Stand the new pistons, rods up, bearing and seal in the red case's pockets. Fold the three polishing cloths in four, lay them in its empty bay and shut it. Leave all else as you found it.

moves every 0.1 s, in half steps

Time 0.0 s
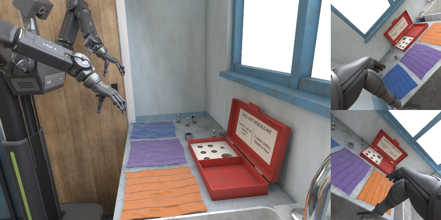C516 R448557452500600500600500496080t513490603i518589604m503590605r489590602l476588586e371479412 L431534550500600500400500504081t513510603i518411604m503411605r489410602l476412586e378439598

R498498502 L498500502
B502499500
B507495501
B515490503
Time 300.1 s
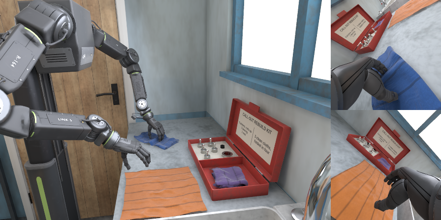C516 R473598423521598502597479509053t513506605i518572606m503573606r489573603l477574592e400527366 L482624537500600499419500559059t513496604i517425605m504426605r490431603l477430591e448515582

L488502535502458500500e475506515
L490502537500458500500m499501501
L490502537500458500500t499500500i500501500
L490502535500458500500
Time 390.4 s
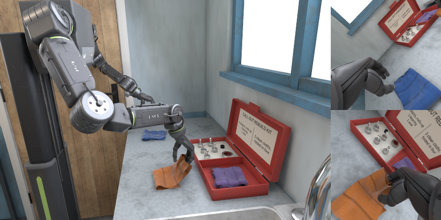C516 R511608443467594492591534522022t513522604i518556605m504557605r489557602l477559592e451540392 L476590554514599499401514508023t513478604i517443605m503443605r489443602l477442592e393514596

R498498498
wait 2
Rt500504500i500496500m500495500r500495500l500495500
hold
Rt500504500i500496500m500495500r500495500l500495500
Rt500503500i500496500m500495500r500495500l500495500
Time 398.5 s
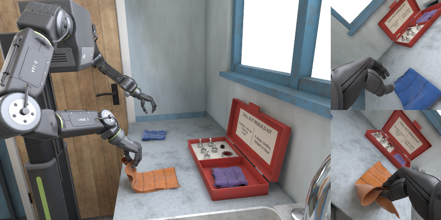C516 R468604436495600499599505515000t513531605i518542606m503540606r489538603l477539592e413533369 L475590554514599499401514508023t513478604i517443605m503443605r489443602l477442592e393514596

R540492508495498526500
R540494506497498526500
R540496506497496524500
R542500506497494524500
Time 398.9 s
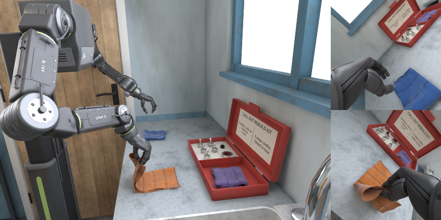C516 R475604438480598497597520516000t513531605i518542606m503540606r489538603l477539592e423535372 L475590554514599499401514508023t513478604i517443605m503443605r489443602l477442592e393514596

R540502508495494522500
R540506506495494522500e557508523
R540508506495494520500
R540510506497492520500
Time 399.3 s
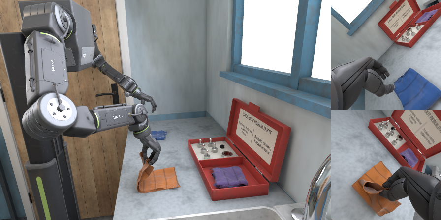C516 R482605439468594493592533519000t513531605i518542606m503540606r489538603l477539592e432537375 L476590554514599499401514508023t513478604i517443605m503443605r489443602l477442592e393514596

R536512506497492518500
R534514506497494518500
R532514504495496516500
R530516504495496514500
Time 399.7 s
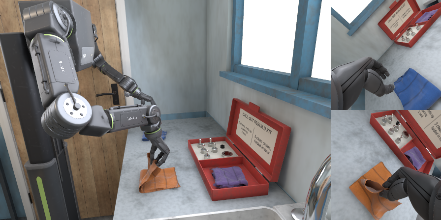C516 R487607440458590490587543522000t513531605i518542606m503540606r489538603l477539592e439538380 L476590554514599499401514508023t513478604i517443605m503443605r489443602l477442592e393514596

R530518504497496514500
R528518505497496514500
R528518505497498512500
R528518505497498512500
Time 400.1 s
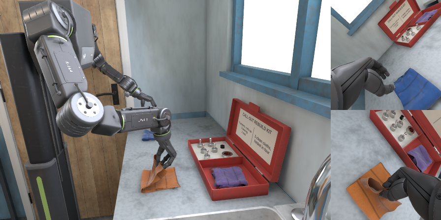C516 R492611440451586487583551522000t513531605i518542606m503540606r489538603l477539592e445540386 L476590554514599499401514508023t513478604i517443605m503443605r489443602l477442592e393514596

R524520505497498512500
R522520503497496510500
R520520503496496508500
R516520503498496508500
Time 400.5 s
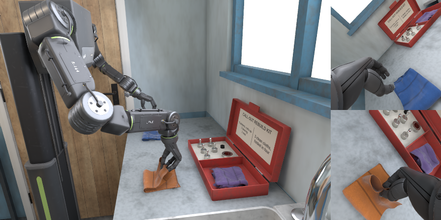C516 R496614441445582484579557523000t513531605i518542606m503540606r489538603l477539592e450540392 L476590554514599499401514508023t513478604i517443605m503443605r489443602l477442592e393514596

R516522503498496506500
R516522503498496506500
R514522501496498506500
R512518501498498506500
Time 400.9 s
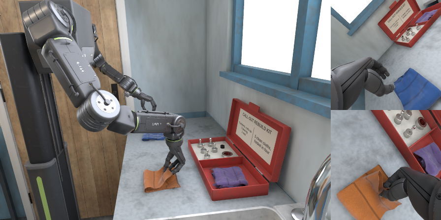C516 R499618442442579482576561524000t513531605i518542606m503540606r489538603l477539592e454541397 L476590554514599499401514508023t513478604i517443605m503443605r489443602l477442592e393514596

R508512502
R504504500
hold
hold
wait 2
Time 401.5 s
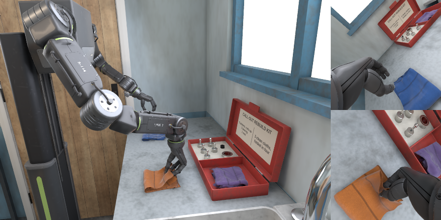C516 R500619442441579482575562524000t513531605i518542606m503540606r489538603l477539592e455541399 L476590554514599499401514508023t513478604i517443605m503443605r489443602l477442592e393514596

hold
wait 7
R498502498503502488500
R496502498507506474500
R494504496508510464500 L498498498
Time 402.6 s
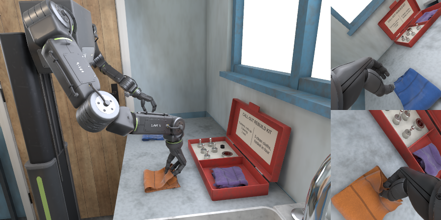C516 R500620442448584484581554523000t513531605i518542606m503540606r489538603l477539592e453541397 L476590554514599499401514508023t513478604i517443605m503443605r489443602l477442592e393514596

R492504496510510461500
R492504496510510461500
R494504496510510459500
R494506498510510459500
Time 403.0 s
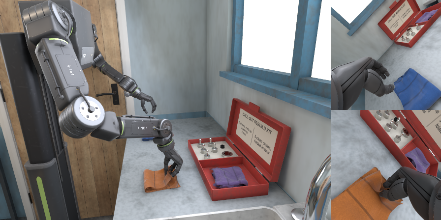C516 R500621442468594492592533520000t513531605i518542606m503540606r489538603l477539592e444543391 L476590554514599499401514508023t513478604i517443605m503443605r489443602l477442592e393514596

R494506496510510459500
R492508498510508459500
R492508498508508458500e444514493
R492510498508510458500
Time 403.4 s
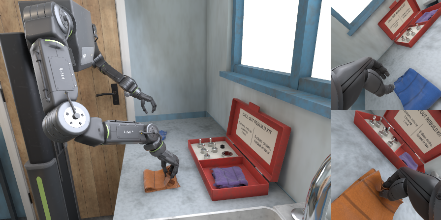C516 R500622442492600498598509516000t513531605i518542606m503540606r489538603l477539592e435545388 L476590554514599499401514508023t513478604i517443605m503443605r489443602l477442592e393514596

R492510498508508462500
R492506498507506474500
hold
R498500498500502494500
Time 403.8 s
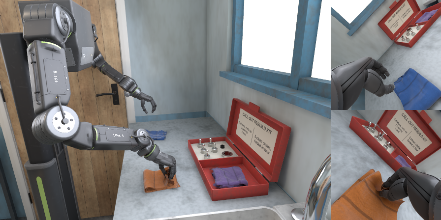C516 R500623442506600501599494513000t513532605i518543606m502540606r489538603l477539592e427547389 L475590554514599499401514508023t513478604i517443605m503443605r489443602l477442592e393514596

hold
hold
hold
R500500500t501515495l500501500
R502500500t501511496i499496498m501499498r500503500l499504500
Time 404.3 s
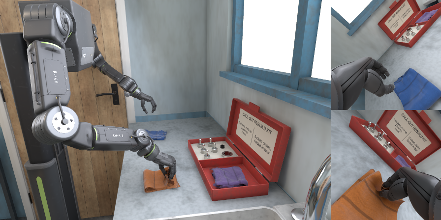C516 R500623442507600500599493513000t513532605i518543606m502540606r489539603l477540592e426547390 L476590554514599499401514508023t513478604i517443605m503443605r489443602l477442592e393514596

R504500500t500502498i500504500m501507499r500509501l499508500
R504500500t500502499i500501499m501504499r500506500l500506500
R504500500t500495500i500507500m501509500r500509499l501507500
R504500500t500496500i500504499m500506500r500504499l500505500
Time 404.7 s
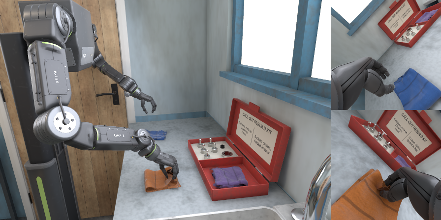C516 R501623442507600500599493513005t513531604i518548605m504548605r489548602l477548592e427548390 L476590554514599499401514508023t513478604i517443605m503443605r489443602l477442592e393514596

R506498500t500491500i500509499m500510500r500507500l500506500
R506498500t500497500i500503500m500503500r500503500
R506498500t500493500i500506500m500506500r500508500l500507500
Rt500496500m500503500r500505500l500506500
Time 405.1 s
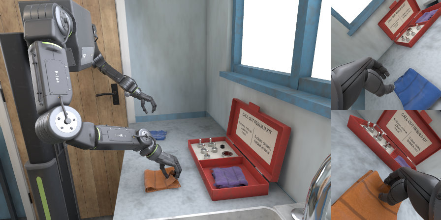C516 R502623442507600500599493513018t513524604i518555605m504555605r489555602l477556592e428548391 L476590554514599499401514508023t513478604i517443605m503443605r489443602l477442592e393514596

R504498500t500494500i500506500m500505500r500507500l500507500
R506498498t500497500i500503500m500502500r500503500
R506498500t500495500i500504500m500504500r500505500l500505500
R506498500t500497500r500503500
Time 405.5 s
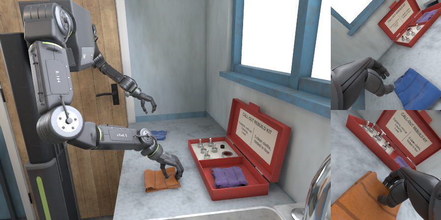C516 R503623442507600500599493513026t513520604i518559605m503559605r489560602l477561592e429548391 L476590554514599499401514508023t513478604i517443605m503443605r489443602l477442592e393514596

R504498500t500495500i500505500m500505500r500505500l500505500
R504498498i500503500m500503500r500502500l500503500
R504498498t500495500i500504500m500505500r500504500l500504500
R506500500t500497500m500503500
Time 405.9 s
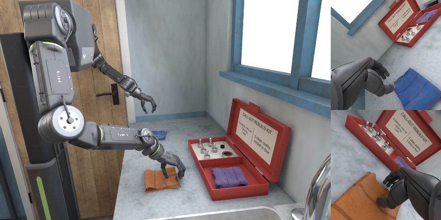C516 R504623442507600500599493513038t512514604i518565605m503565605r489565602l477567592e429548391 L476590554514599499401514508023t513478604i517443605m503443605r489443602l477442592e393514596

R506500500t500496500i500504500m500504500r500505500l500504500
R504498500m500503500
R502498500
hold
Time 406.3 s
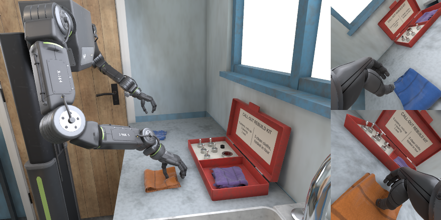C516 R505623442507600500599493513044t512511604i518568605m503568605r489569602l477570592e430548392 L476590554514599499401514508023t513478604i517443605m503443605r489443602l477442592e393514596

hold
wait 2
R500492498
R500486498
R498480498502500500500
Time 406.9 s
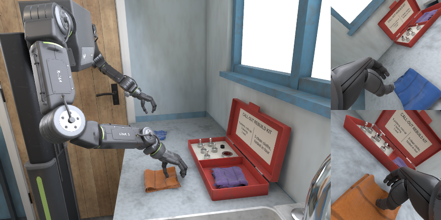C516 R505622442507600500599493513044t512511604i518568605m503568605r489569602l477570592e430547391 L476590554514599499401514508023t513478604i517443605m503443605r489443602l477442592e393514596

R498478498
R500476498
R502478498
R504476498
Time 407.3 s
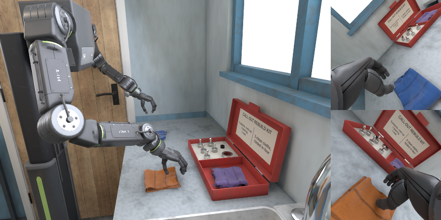C516 R506618442507600501599493513044t512511604i518568605m503568605r489569602l477570592e430546389 L476590554514599499401514508023t513478604i517443605m503443605r489443602l477442592e393514596

R508474498
R514470497500500502500
R518468497500502504500
R522464499500502506500
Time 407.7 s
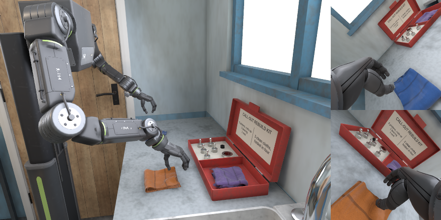C516 R508613442505600501599495512044t512511604i518568605m503568605r489569602l477570592e432545388 L476590554514599499401514508023t513478604i517443605m503443605r489443602l477442592e393514596

R524464497500502506500
R526464497498502506500e532486492
R528466497498504506500e534486494
R530470494498506506500
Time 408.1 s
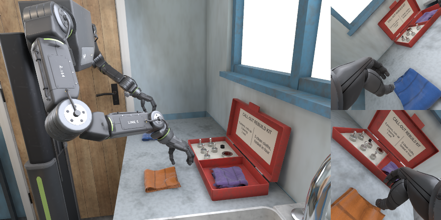C516 R513607441502600500599498510044t512511604i518568605m503568605r489569602l477570592e437543387 L476590554514599499401514508023t513478604i517443605m503443605r489443602l477442592e393514596

R534474494500510508500
R538480492500514508500
R540486492501516510500
R542490490500518508500
